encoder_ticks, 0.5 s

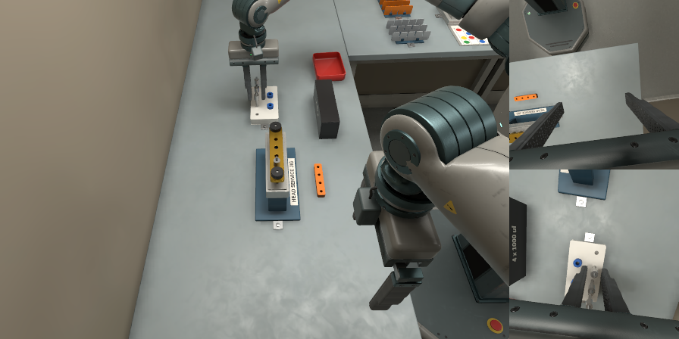R joints 110 39 -118 83 -73 78 -51, 686 -305 70, 0 0 -100, 100 0 0, 28. L joints 125 51 -100 113 117 -97 62, 504 273 247, 0 0 -100, 0 100 0, 128. Torso joints 551. Base. Camera 647 477 729, 5 -61 -79, -100 -1 -5
3301,2493,709,2997,1222,2934,1464,28,3469,2626,906,3331,3374,942,2750,128,551,0,0,2048

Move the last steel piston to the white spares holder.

3375,2469,731,2973,1276,3014,1462,28,3468,2626,906,3332,3374,943,2750,128,552,0,0,2048
